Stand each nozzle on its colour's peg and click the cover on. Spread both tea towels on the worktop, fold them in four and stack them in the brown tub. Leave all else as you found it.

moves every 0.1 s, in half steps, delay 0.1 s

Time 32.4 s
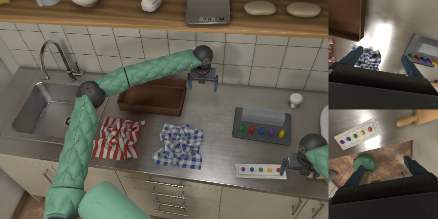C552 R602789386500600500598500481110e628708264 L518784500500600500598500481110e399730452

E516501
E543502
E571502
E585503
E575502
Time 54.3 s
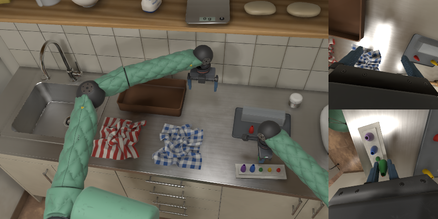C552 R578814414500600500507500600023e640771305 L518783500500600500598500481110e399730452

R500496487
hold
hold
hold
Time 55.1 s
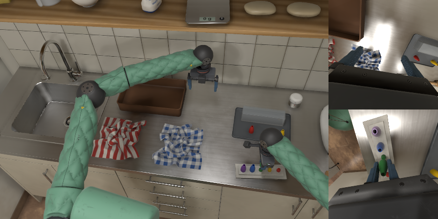C552 R578823413499600500507500600023e640772303 L518784500500600500598500481110e399730452

R497538499
R497530499500500500514
R497516499
L497496497
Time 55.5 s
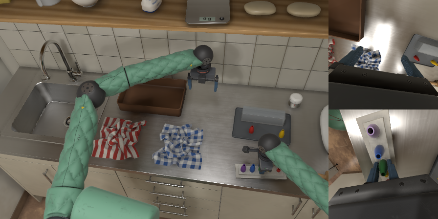C552 R578830413499600500506500600024e640774303 L518784500500600500598500481110e399730452

hold
hold
hold
R497466497502500499503e501490508
R499436498502500499507e501488508
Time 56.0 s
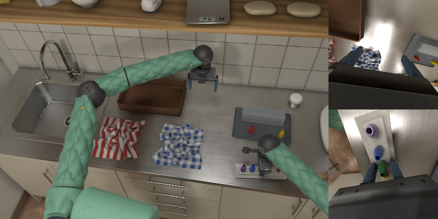C552 R578830413499600500506500600040e640773303 L518784500500600500598500481110e399730452

R505418509e500494517
R514424521498502501500e498504530
R531450546498504501500e497510546
R550478570500508500500
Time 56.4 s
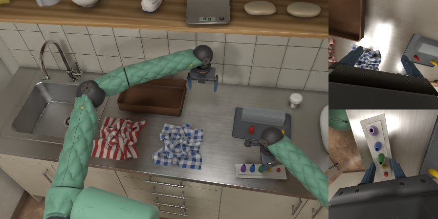C552 R580815416499600500507500600044e640771306 L518783500500600500598500481110e399730452

R559496583500508500500
R562500586499508498503
R562502586501508497500
R563502588501510497504
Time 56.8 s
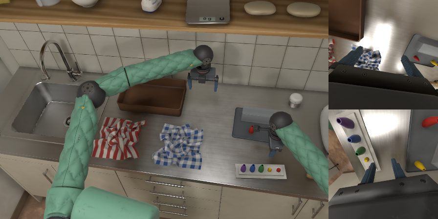C552 R595815436499600499514501599047e638776318 L518784500500600500598500481110e399730452

R564502586501510497500
R561502585501508497500
R557502578502508499500
R546502566501506497500
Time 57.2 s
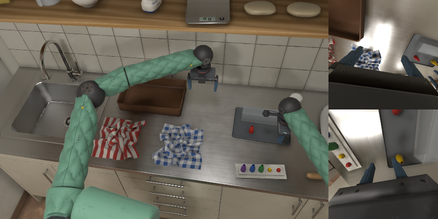C552 R606816452499600499519501598048e635780331 L518784500500600500598500481110e399730452

R532500544501504497500
R517498524
hold
R498496501502502499500
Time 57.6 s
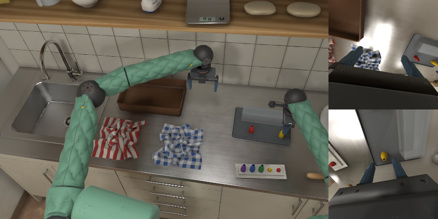C552 R612816460500600499522501598048e633781336 L518784500500600500598500481110e399730452

R497496499
hold
R497500499
R497520499
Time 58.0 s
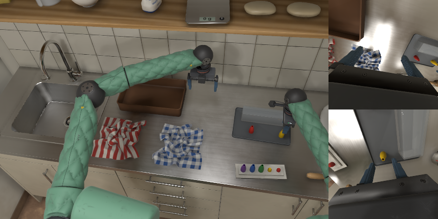C552 R612817460500600500522500597048e633781336 L518784500500600500598500481110e399730452

R496542499e493514511
R496556499
R496558499502500499489
R495552498
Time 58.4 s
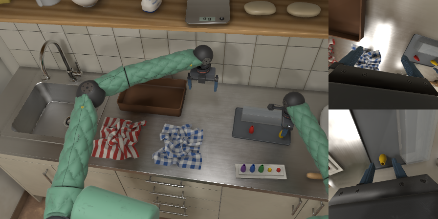C552 R612826460500600500522500597048e633783335 L518784500500600500598500481110e399730452

R497540499
R497520499
hold
hold
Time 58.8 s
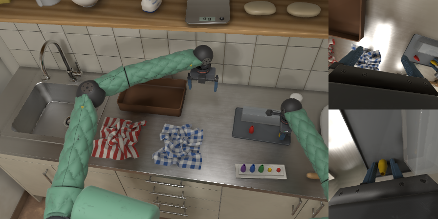C552 R612834460500600500522500597037e633785335 L518784500500600500598500481110e399730452

R499494498500500500482
hold
R497496499
hold
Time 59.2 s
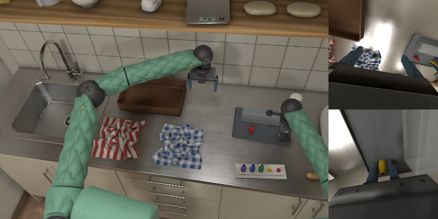C552 R612834460500600500522500597023e633785335 L518784500500600500598500481110e399730452

hold
hold
R497466499
R497436497
R495414491
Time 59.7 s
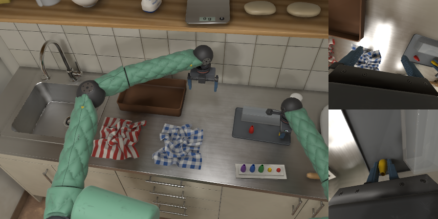C552 R612826460500600500522500597023e633784335 L518784500500600500598500481110e399730452

R490414482
R477432459499496498500
R465460436500492500500
R456484416500490500500e516484448
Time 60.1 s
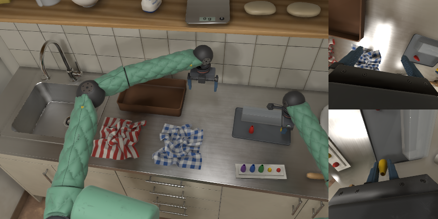C552 R607814451501600501519499598023e635779330 L518784500500600500598500481110e399730452

R454492404498490501500
R451496401498492501500
R449498403498492501500
R447498402498490501500
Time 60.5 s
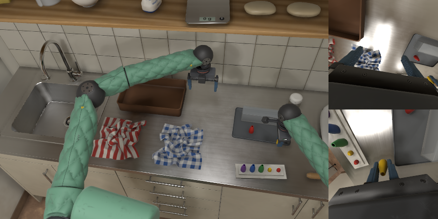C552 R598814434501600501514499599023e639774315 L518784500500600500598500481110e399730452

R449498403498490501500
R454498410499492503500
R460498423499492503500
R474498450
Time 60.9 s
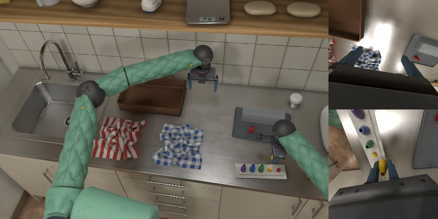C552 R589814414500600500506500600023e641768301 L518783500500600500598500481110e399730452

R484498472
R492498488
hold
hold
